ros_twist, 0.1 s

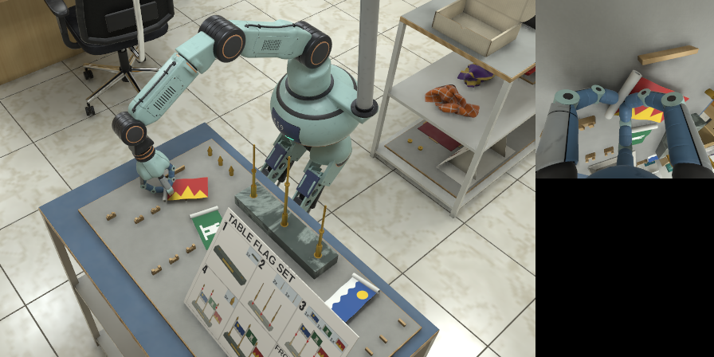R 564 60 866, -23 21 -95, -76 57 31, 8, tips 0 -18 133, 7 5 133, -7 5 133. Base. Camera 1090 1090 2137, -45 -51 -73, -76 65 2

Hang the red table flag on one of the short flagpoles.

twist: {linear: {x: -0.001, y: 0.000, z: 0.039}, angular: {x: 0.00, y: 0.00, z: 0.00}}
gripper: {position: 0.000}
thumb: {thumb_x: 0.000, thumb_y: 0.000, thumb_z: 0.000}
index: {index_x: 0.000, index_y: 0.000, index_z: 0.000}
middle: {middle_x: 0.000, middle_y: 0.000, middle_z: 0.000}
cmd_vel: {linear: {x: 0.000, y: 0.000}, angular: {z: 0.00}}
